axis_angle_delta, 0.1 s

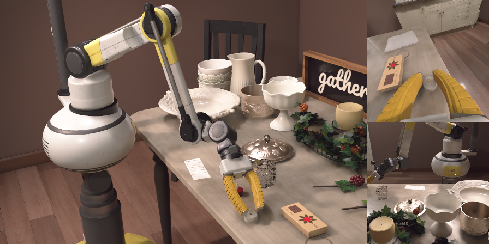R 301 -674 36, -8 -80 -59, -100 10 0, 28. Camera -337 -1812 867, 34 86 -39, 92 -39 -7

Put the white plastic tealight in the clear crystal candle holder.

position: -0.1 0.1 0.0; gripper: 0.7
